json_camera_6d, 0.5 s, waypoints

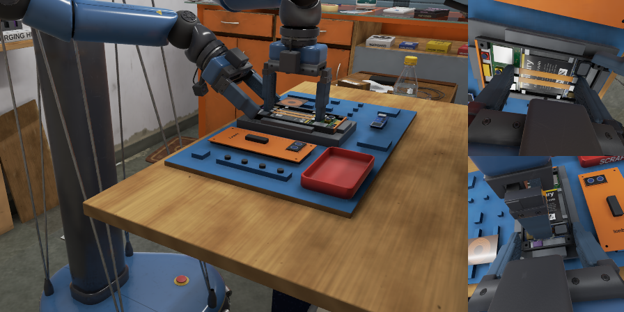R 56 -101 854, 71 69 -14, -49 34 -80, 79. L 114 -88 829, -1 92 40, -86 -21 46, 94. Base. Camera 296, 2 -91 -40
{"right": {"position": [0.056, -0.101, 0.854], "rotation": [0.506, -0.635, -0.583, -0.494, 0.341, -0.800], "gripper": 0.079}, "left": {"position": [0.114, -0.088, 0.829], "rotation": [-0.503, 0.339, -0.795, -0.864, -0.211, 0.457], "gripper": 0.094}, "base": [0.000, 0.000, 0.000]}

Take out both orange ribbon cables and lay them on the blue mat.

{"right": {"position": [0.055, -0.097, 0.854], "rotation": [0.513, -0.626, -0.588, -0.495, 0.343, -0.798], "gripper": 0.069}, "left": {"position": [0.114, -0.087, 0.829], "rotation": [-0.503, 0.342, -0.794, -0.864, -0.222, 0.452], "gripper": 0.082}, "base": [0.000, 0.000, 0.000]}
